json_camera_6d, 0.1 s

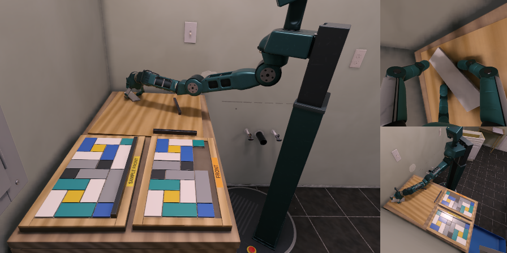R -360 -209 1416, -45 44 78, 48 85 -20, 67, tips 0 -42 153, 36 21 153, -36 21 153. Base. Camera 565, 6 -87 -49
{"arm": {"position": [-0.360, -0.209, 1.416], "rotation": [0.750, -0.285, 0.596, 0.483, 0.853, -0.199], "gripper": 0.067, "thumb": [0.000, -0.042, 0.153], "index": [0.036, 0.021, 0.153], "middle": [-0.036, 0.021, 0.153]}, "base": [0.000, 0.000, 0.000]}

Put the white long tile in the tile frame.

{"arm": {"position": [-0.359, -0.205, 1.417], "rotation": [0.751, -0.284, 0.597, 0.483, 0.852, -0.201], "gripper": 0.046, "thumb": [0.000, -0.030, 0.153], "index": [0.025, 0.015, 0.153], "middle": [-0.025, 0.015, 0.153]}, "base": [0.000, 0.000, 0.000]}
